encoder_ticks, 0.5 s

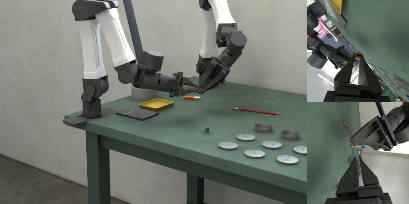R joints 24 -5 163 -54 61 71, 318 -53 102, 57 79 -20, -6 29 96, 9. L joints 34 6 124 9 46 6, 299 -8 84, 1 -84 -54, 72 38 -58, 16. Camera 1432 -1307 522, -70 66 -27, 69 73 0
2324,1987,3905,1429,2739,2855,9,2436,2113,3456,2147,2575,2115,16

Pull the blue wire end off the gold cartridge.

2342,1990,3903,1421,2752,2857,9,2325,2136,3503,2029,2436,2231,13
